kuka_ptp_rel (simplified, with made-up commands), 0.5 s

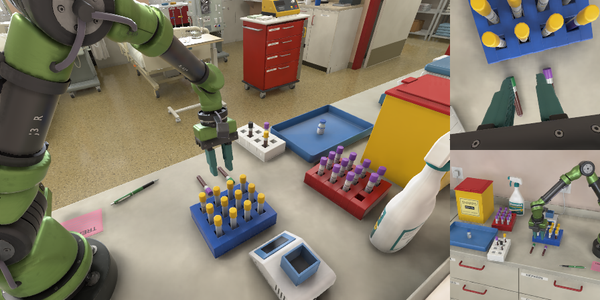R joints 12 32 37 106 -54 71 -64, 381 74 77, -4 -22 -97, -100 6 3, 32. Camera 184 -331 477, 37 70 -61, 86 -50 -5

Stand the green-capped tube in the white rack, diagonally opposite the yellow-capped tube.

PTP_REL {A1 17.51, A2 5.37, A3 8.51, A4 0.29, A5 15.38, A6 -14.57, A7 -14.76}
